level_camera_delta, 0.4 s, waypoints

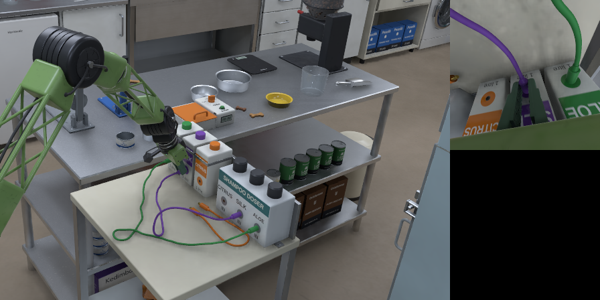R -55 1008 1617, 34 90 27, -61 0 79, 13. Base. Camera 1053, 4 49 87, 100 -9 0

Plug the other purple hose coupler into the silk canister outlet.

R499498499499500501522 B500500500
